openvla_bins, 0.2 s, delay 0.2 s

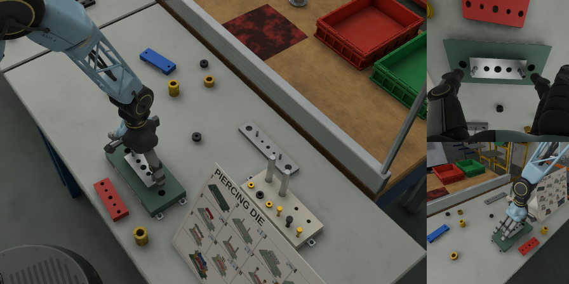R -202 51 1428, -1 58 81, -61 -65 46, 146, tips 0 -86 176, 30 124 158, 0 83 178, -30 124 158. Base. Camera 2118, 0 -59 -80

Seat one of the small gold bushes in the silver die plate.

164 117 118 130 121 115 197 128 133 128 128 128 128 128 122 128 128 128 128 128 128 128
